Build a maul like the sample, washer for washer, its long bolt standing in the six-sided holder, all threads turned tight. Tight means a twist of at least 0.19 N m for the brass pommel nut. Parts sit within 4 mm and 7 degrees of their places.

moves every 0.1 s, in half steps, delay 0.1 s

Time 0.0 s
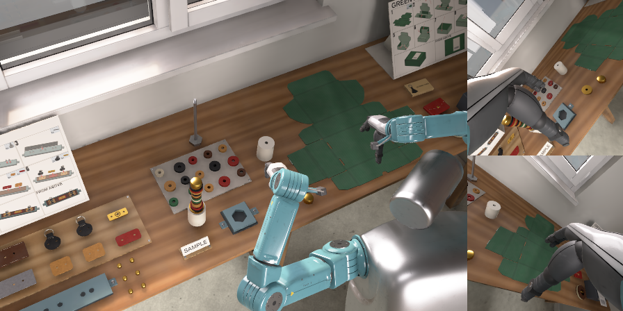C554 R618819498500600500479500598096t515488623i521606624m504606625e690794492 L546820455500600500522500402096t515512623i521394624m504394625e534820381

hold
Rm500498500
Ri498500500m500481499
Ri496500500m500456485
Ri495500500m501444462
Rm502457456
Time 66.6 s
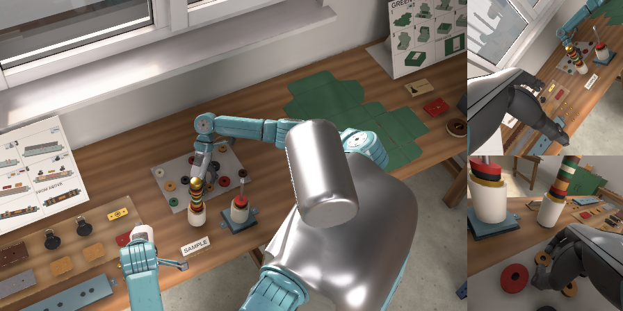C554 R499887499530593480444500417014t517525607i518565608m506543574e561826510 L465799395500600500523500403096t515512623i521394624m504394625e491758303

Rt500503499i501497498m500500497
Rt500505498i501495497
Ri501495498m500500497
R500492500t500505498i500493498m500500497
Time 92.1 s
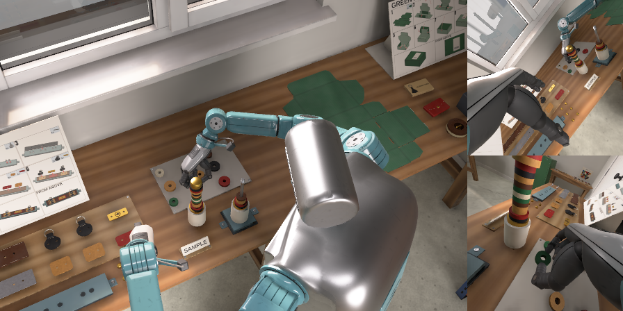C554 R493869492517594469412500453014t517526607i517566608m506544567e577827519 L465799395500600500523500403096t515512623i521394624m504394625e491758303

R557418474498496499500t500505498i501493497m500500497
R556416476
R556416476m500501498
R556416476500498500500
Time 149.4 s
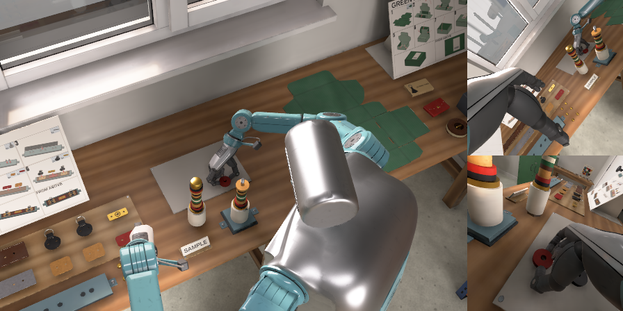C554 R512885505517593469412500453021t516521606i517570608m506544571e592829521 L465799395500600500523500403096t515512623i521394624m504394625e491759303

R506424480m500500497
R510408469500498500500t500502499i500496499m500500497e520466525
R511404460t500503499
R512402455498498499500i500495498m500501498
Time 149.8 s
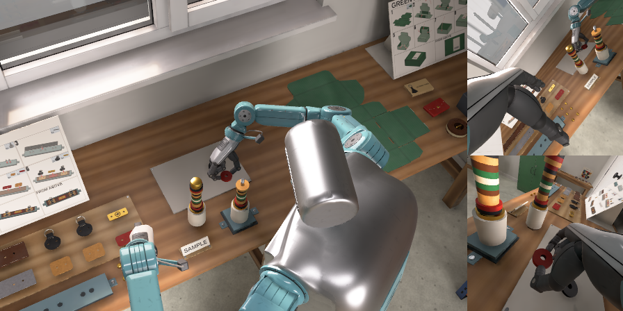C554 R513869500517594469412500452020t517522607i517570608m507544567e596823526 L465799395500600500523500403096t515512623i521394624m504394625e491758303

R512402451t500504499i501494498m500501498
R512400451497498501500m500500497
R514402452498496499500t500505498i501493498m500500497
R513406454
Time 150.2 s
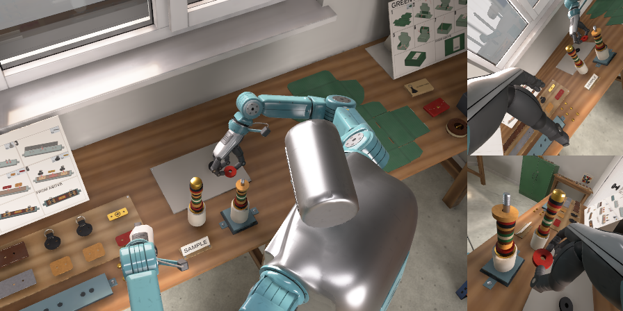C554 R515851491517594469413500452021t517522607i517570608m507545565e597819528 L465799395500600500523500403096t515512623i521394624m504394625e491758303

R513412454500498500500m500501499
R513430456
R514454466
R510476480
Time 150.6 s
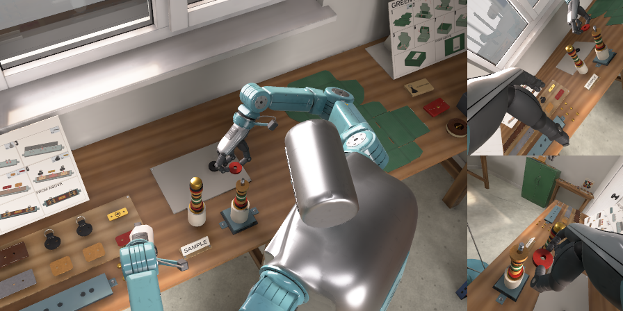C554 R518833482518594470413500450021t517522607i517570608m507545563e593814531 L465799395500600500523500403096t515512623i521394624m504394625e491758303

R505492492t500504498i501494498
R501498498t500502499i501496499
Rm500499502
hold
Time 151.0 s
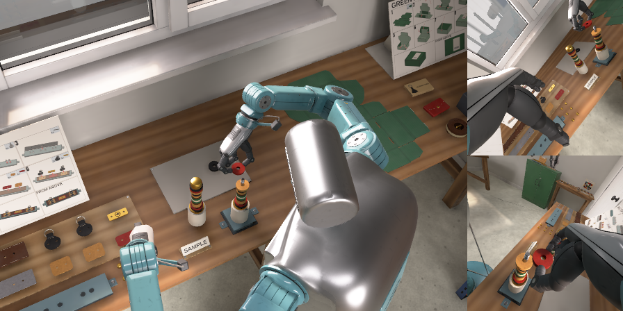C554 R520829479518593469413500450021t517522607i517570608m507545563e593813531 L465799395500600500523500403096t515512623i521394624m504394625e491758303

R504502490m500499503
R513504475
R518506469
R517508470
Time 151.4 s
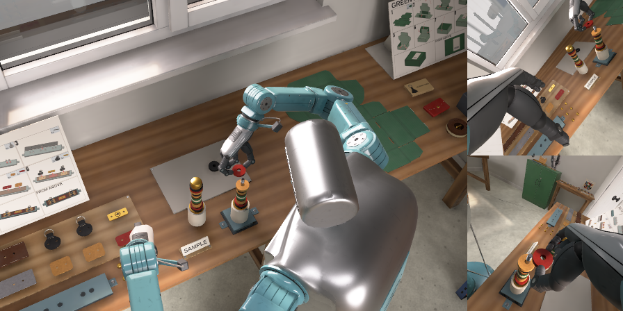C554 R522830476518593469413500450020t517522607i517570608m506544566e593814531 L465799395500600500523500403096t515512623i521394624m504394625e491758303

R511514479
R504522490
R501528498
R500534500
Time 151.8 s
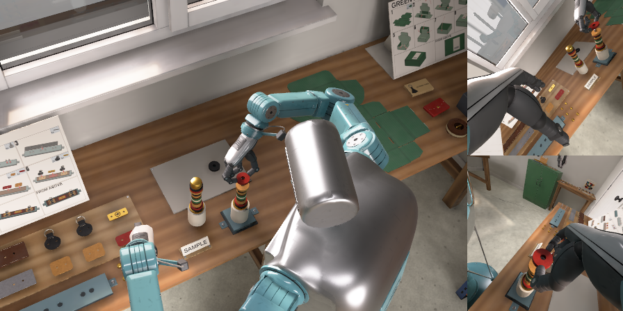C554 R523833472518593469413500450020t517522607i517570608m506544566e595816530 L465799395500600500523500403096t515512623i521394624m504394625e491758303

R500528500
R500514500
hold
hold
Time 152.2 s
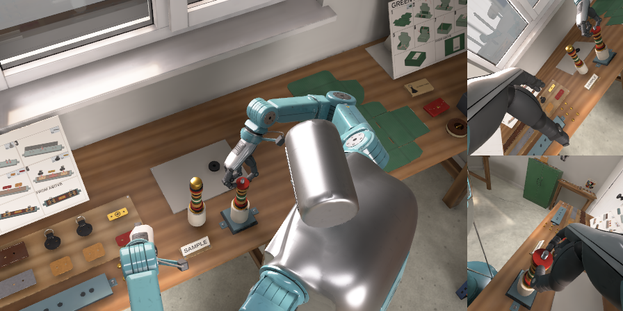C554 R523838472518593469413500450020t517522607i517570608m506544566e596817529 L465799395500600500523500403096t515512623i521394624m504394625e491758303

R499500502t499501499i500497499
R497500505t500501500i500499500
R490498515t500499500i500501500
R482498531t500498500i500502500
R471506553t500496500i500504500m500500501
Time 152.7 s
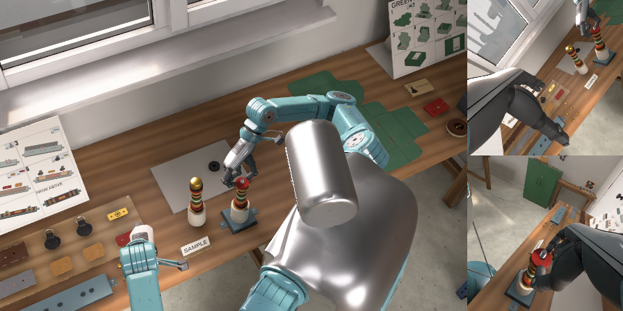C554 R522838475518593469413500450021t517522607i517570608m506544566e595817529 L465799395500600500523500403096t515512623i521394624m504394625e491758303

R465520570t499495500i499506500m500500504
R466542576t499497500m500500506
R470560573500502500500m500500506
R474572571
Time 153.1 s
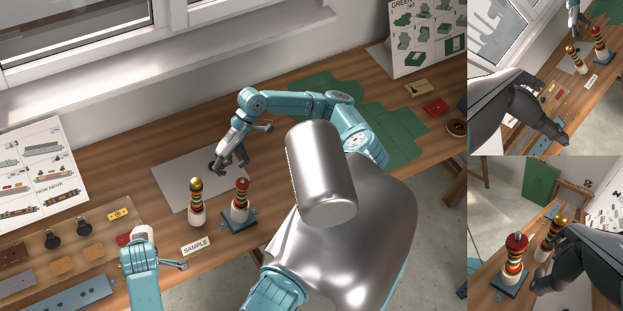C554 R515844489518593469413500450028t516517607i516576608m506544571e594818529 L465799395500600500523500403096t515512623i521394624m504394625e491758303

R474572571m500500502
R475572569502502501500m500500501
R475572569
R474572571502502501500
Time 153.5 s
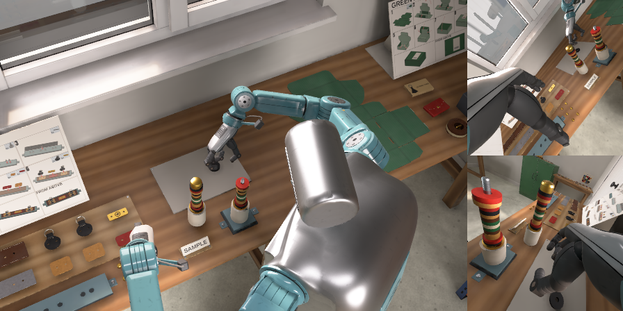C554 R510859504518593468413500451028t516517607i516577608m506544574e590822526 L465799395500600500523500403096t515512623i521394624m504394625e491758303

R472572570
R475574565502504501500
R478574557
R487568535
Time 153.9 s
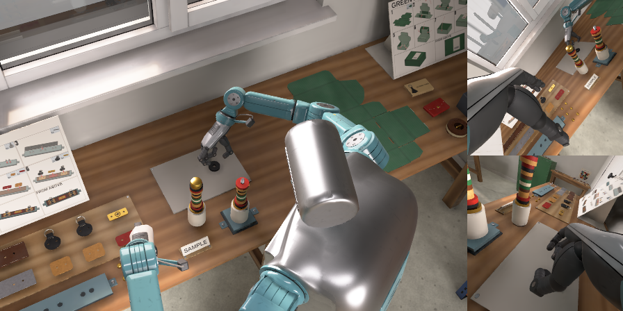C554 R504875518517593468412499453028t516517607i516577608m506544574e581824522 L465799395500600500523500403096t515512623i521394624m504394625e491758303

R496558510
R500544500
R501530498501500498500
R500516500
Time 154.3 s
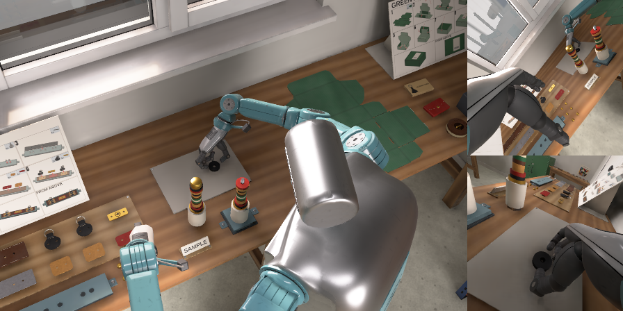C554 R503886520517593468412499453028t516517607i516577608m506544574e577827519 L465799395500600500523500403096t515512623i521394624m504394625e491758303

hold
hold
Ri500500499
Rt500504500i500497500
Rt500506500i500495500
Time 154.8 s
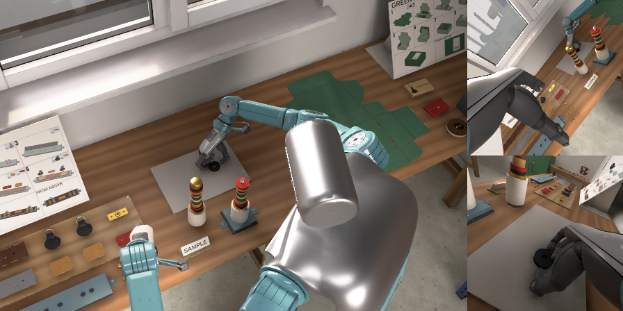C554 R503887520517593468412500453028t516517607i516576607m506544574e576827519 L465799395500600500523500403096t515512623i521394624m504394625e491758303

hold
Ri500495500
Rt500501500i500498500
Rt499499499i500498499
Rt500501499i501497498m500500498
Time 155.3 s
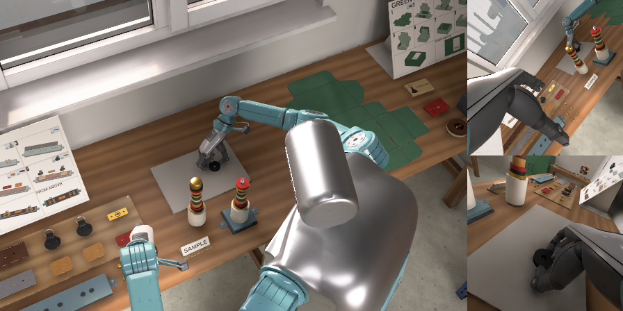C554 R503887520517593468412500453021t517521607i517571608m506544574e576827519 L465799395500600500523500403096t515512623i521394624m504394625e491758303

Rt500503499i501496498m500500497
R502498501t500501500i500499500m500500497
R500482500t500502500i500498500m500500497
R500462496m500500497e518486516
